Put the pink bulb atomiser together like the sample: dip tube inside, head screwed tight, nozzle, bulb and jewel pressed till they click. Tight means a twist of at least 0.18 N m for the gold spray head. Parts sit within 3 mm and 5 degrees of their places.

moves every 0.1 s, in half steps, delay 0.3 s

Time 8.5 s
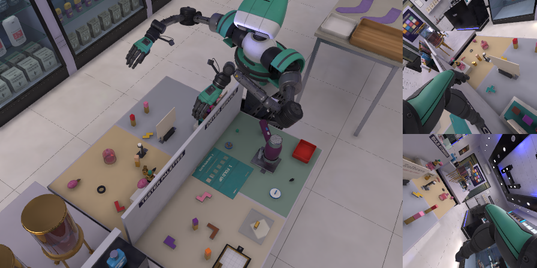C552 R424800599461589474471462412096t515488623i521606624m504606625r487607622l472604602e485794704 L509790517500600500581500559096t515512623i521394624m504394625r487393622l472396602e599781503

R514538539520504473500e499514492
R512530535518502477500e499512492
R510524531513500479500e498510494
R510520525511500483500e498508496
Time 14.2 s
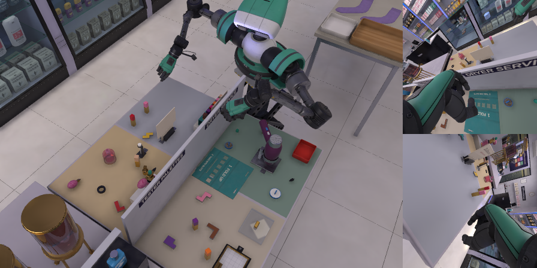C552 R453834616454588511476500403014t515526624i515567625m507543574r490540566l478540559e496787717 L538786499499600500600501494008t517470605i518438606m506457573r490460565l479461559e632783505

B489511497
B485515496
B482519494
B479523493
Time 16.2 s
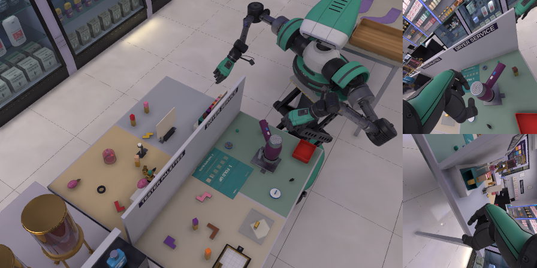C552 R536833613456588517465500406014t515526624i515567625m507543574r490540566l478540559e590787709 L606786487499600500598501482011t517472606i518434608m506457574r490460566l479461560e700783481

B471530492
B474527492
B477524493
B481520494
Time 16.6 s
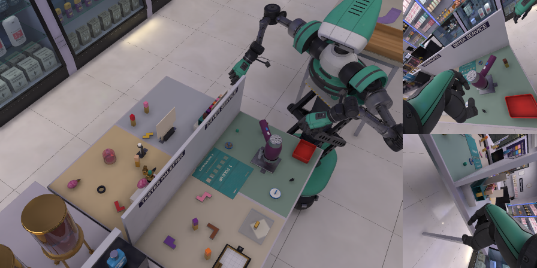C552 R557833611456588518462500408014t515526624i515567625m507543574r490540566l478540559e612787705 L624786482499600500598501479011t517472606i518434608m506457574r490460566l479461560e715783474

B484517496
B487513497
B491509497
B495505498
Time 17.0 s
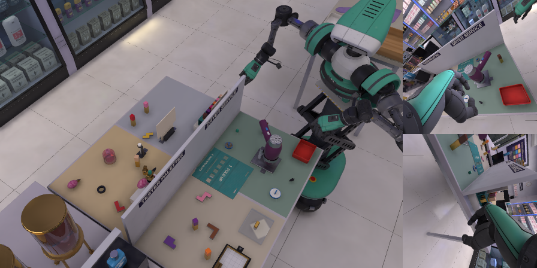C552 R568833609457588519460500408014t515526624i515567625m507543574r490540566l478540559e626787702 L633786480499600500597501477011t517472606i518434608m506457574r490460566l479461560e725783470

B498503498
B497508495
B494517489
B490527482
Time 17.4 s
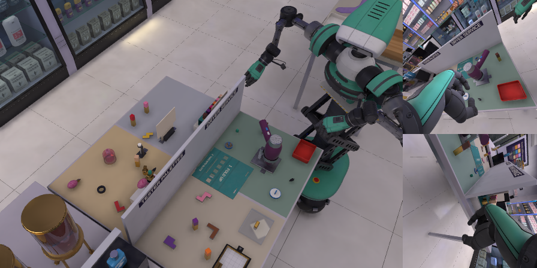C552 R571833609457588519460500409014t515526624i515567625m507543574r490540566l478540559e631787702 L635786479499600500597501476011t517472606i518434608m506457574r490460566l479461560e728783468

B487535477
B484541473
B484543472
B485541472
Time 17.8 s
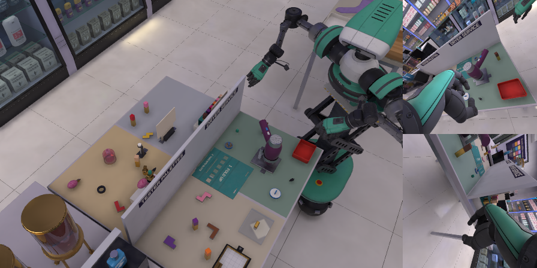C552 R580834608458588521455500411014t515526624i515567625m507543574r490540566l478540559e644787697 L637786476500600500596500472011t517472606i518434608m506457574r490460566l479461560e730783460

B486538474
B488532478
B491524484
B495515490
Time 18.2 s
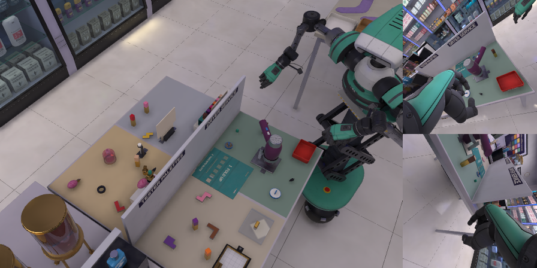C552 R595833605460588525448500415014t515526624i515567625m507543574r490540566l478540559e667787689 L641786468499600500593501464011t517472606i518434608m506457574r490460566l479461560e732783445

hold
hold
hold
R500500502
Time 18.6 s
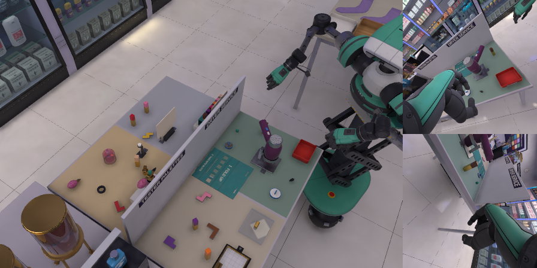C552 R601833603460588526445500417014t515526624i515567625m507543574r490540566l478540559e676787685 L643786464499600501592501461011t517472606i518434608m506457574r490460566l479461560e732783438

hold
hold
hold
hold
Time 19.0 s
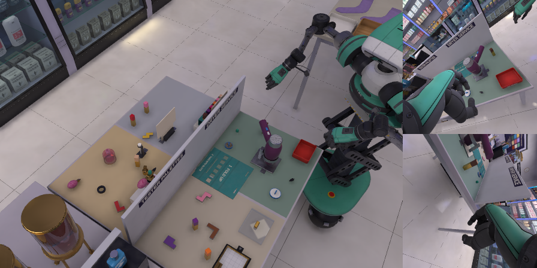C552 R601833604461588526445500417014t515526624i515567625m507543574r490540566l478540559e675787685 L642786465499600500592501461011t517472606i518434608m506457574r490460566l479461560e732783439

hold
hold
L490522499500510500500
L476548498500518500500
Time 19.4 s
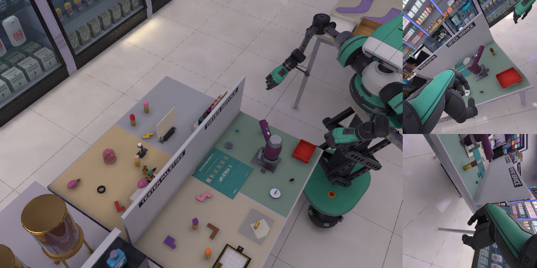C552 R601834604461588526445500417014t515526624i515567625m507543574r490540566l478540559e675787685 L642786465500600500592501461011t517472606i518434608m506457574r490460566l479461560e732783439

L464572498500526500500
L456586497500530500500
L454592497500530500500
L454594497500530500500
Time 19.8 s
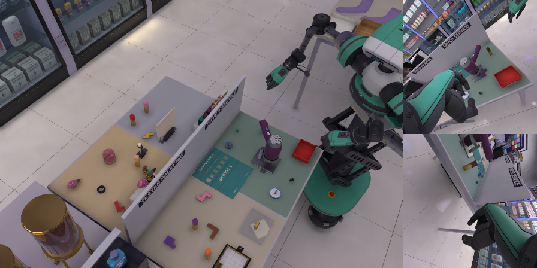C552 R601834604461588526445500417014t515526624i515567625m507543574r490540566l478540559e675787685 L636798465500600500585500447011t517472606i518434608m506457574r490460566l479461560e730786439

L452594497500528500500
L452594497498528500500
L454594499498528502500e453530519
L454594499500530502500e448528523
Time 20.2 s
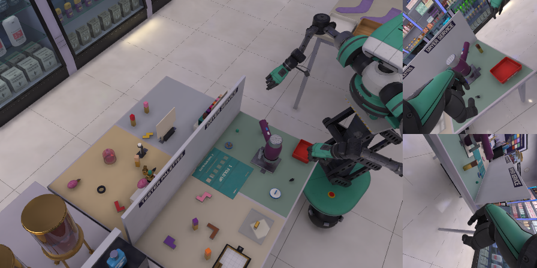C552 R601834604461588526445500417014t515526624i515567625m507543574r490540566l478540559e675787685 L626818464501600501571500430011t517472606i518434608m506457574r490460566l479461560e721794441

L454590497500530502500
L458586497498530500500
L468564498498524500500
L480540501500516502500
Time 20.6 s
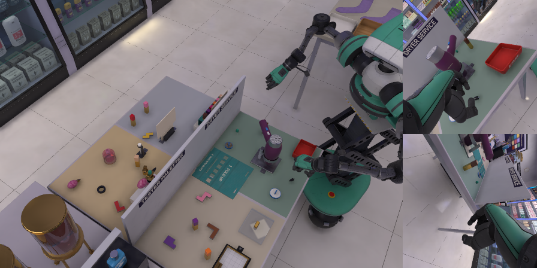C552 R601834604461588526445500417014t515526624i515567625m507543574r490540566l478540559e675787685 L617837464500600501556501417011t517472606i518434608m506457574r490460566l479461560e709801447

L492518499500508502500
hold
hold
hold
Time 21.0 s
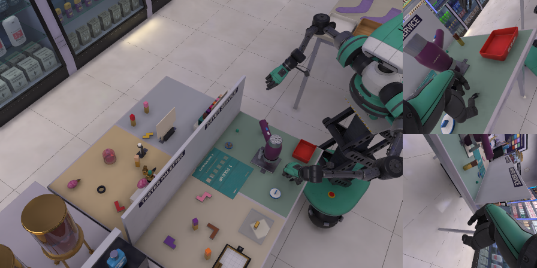C552 R601834604461588526445500417014t515526624i515567625m507543574r490540566l478540559e675787685 L612847464500600501544501410011t517472606i518434608m506457574r490460566l479461560e701804452

L500500500
L500504500
L500508500500502500500
L500510500
L500512500
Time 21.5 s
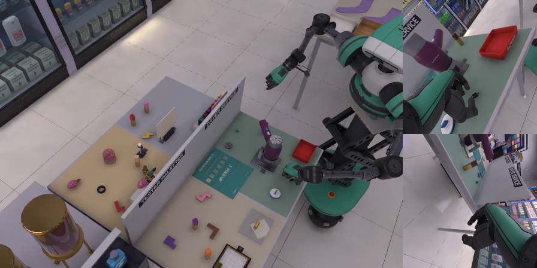C552 R601834604461588526445500417014t515526624i515567625m507543574r490540566l478540559e675787685 L612847463500600500544500410011t517472606i518434608m506457574r490460566l479461560e701804452

L500512500
L500510500498502500500
L500510500
L500510500
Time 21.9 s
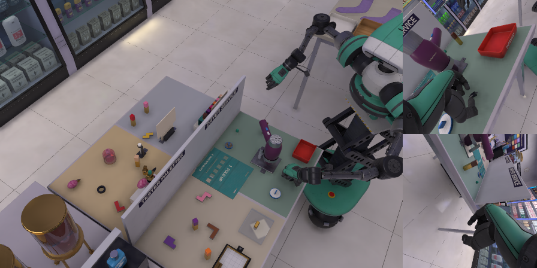C552 R601834604461588526445500417014t515526624i515567625m507543574r490540566l478540559e675787685 L612850463500600500543500410011t517472606i518434608m506457574r490460566l479461560e701805452

L500510498
L500510498
L500510500
L500508500
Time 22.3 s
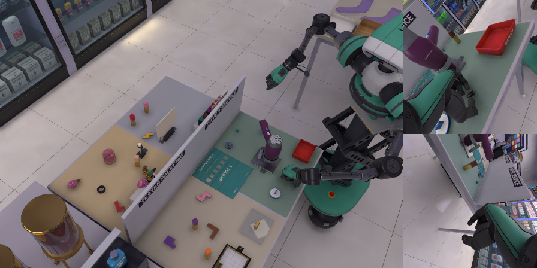C552 R601834604461588526445500417014t515526624i515567625m507543574r490540566l478540559e675787685 L612852463500600500542500409011t517472606i518434608m506457574r490460566l479461560e701806453

L500498500
Li499499501
L500500500
hold
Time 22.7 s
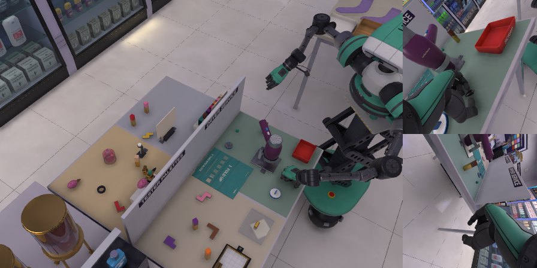C552 R601834604461588526445500417014t515526624i515567625m507543574r490540566l478540559e675787685 L611853463500600500542500409011t517472606i518435607m506457574r490460566l479461560e700806453

hold
hold
Lt500498500i500502500
Lt500495500i500505500
hold
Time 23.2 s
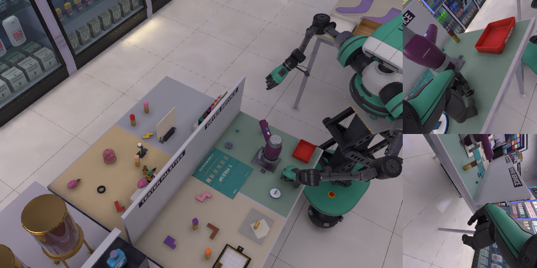C552 R601834604461588526445500417014t515526624i515567625m507543574r490540566l478540559e675787685 L611853463500600500542500409011t517472606i517435608m506457574r490460566l479461560e700806453

Li500505500
Li500505500
Lt500499500
Lt500498500i500505500
Lt500501500i500501500
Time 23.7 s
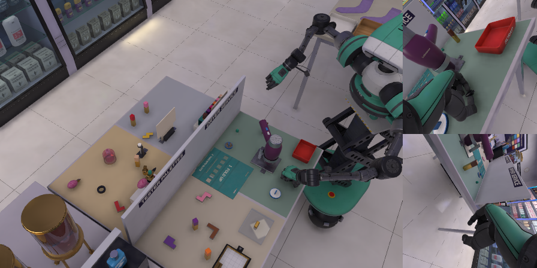C552 R601834604461588526445500417014t515526624i515567625m507543574r490540566l478540559e675787685 L611853463500600500542500409004t517467606i518440608m506457574r490460566l479461560e700806453

Lt501498498i501503498m500500499r500500498l500500498
Lt501494496i501505496m500500497r500500497l501500497
L500502500t501493496i501506496r500500497
L500502500t501493497i501507497m500500497r500500497l501499497
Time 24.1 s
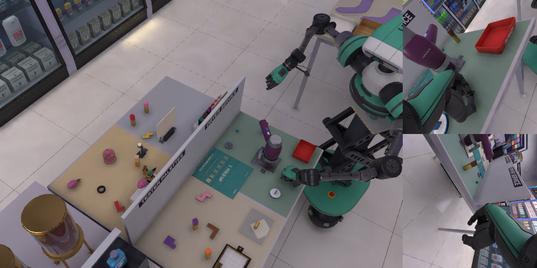C552 R601834604461588526445500417014t515526624i515567625m507543574r490540566l478540559e675787685 L611853463500600500542500409003t517467607i518442608m506457574r490460566l479461560e700806453

L500502500m500500497r500500497
Li501506498m500500497r500500497l500500498
L500504500m500500497r500500497l500500498
Lm500500497l500500498
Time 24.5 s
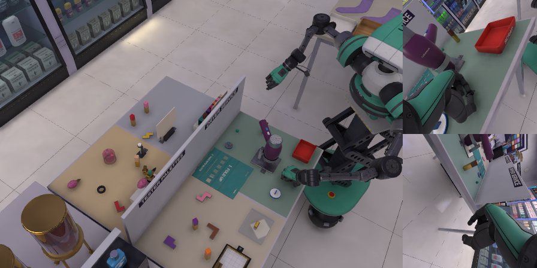C552 R601834604461588526445500417014t515526624i515567625m507543574r490540566l478540559e675787685 L611853463500600500542500409000t518465605i519443606m506456570r490460562l479460556e700806453

Lm500500497r500499497l500499498
hold
L500502500m500500497l500499498
Lm500499498r499499499
